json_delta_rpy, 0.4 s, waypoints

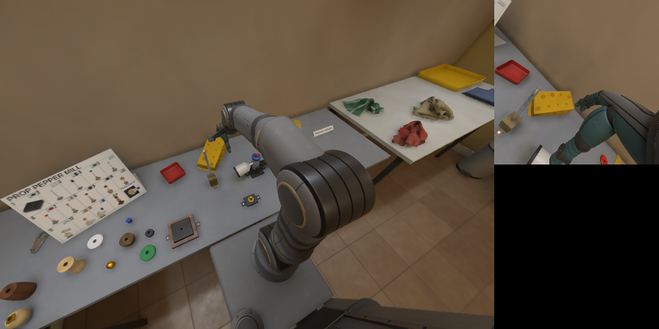R 465 -1 262, 0 0 -100, 100 -1 0, 81, tips 13 -9 104, 20 87 105, 5 88 105. Base. Head -26 52. Camera 7 126 712, 56 -27 -79, -44 -90 0

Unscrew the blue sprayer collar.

{"arm": {"position": {"x": -3.5, "y": -34.9, "z": 0.5}, "rotation": {"roll": 0.0, "pitch": 0.0, "yaw": -14.0}, "grip": 0.82, "thumb": {"thumb_x": 0.1, "thumb_y": 9.0, "thumb_z": 0.8}, "index": {"index_x": 0.0, "index_y": -8.1, "index_z": -0.3}, "middle": {"middle_x": 1.0, "middle_y": -8.4, "middle_z": 0.0}}, "head": {"pan": 0.1, "tilt": 0.0}}
